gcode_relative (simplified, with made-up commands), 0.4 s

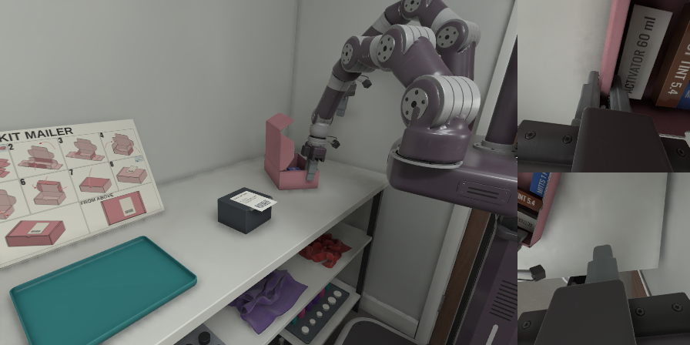R 450 -323 266, 9 0 -100, -3 -100 0, 0. L 448 -82 52, 8 9 -99, 75 -66 0, 14. Base. Camera -2 849 423, 56 -76 -34, -80 -60 4

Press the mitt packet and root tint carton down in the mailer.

T1 G91 G1 X0.0 Y0.0 Z0.0 A0.0 B0.0 C0.0 S0.2
T2 G91 G1 X-12.2 Y33.8 Z0.0 A-0.3 B0.0 C-14.6 S12.3
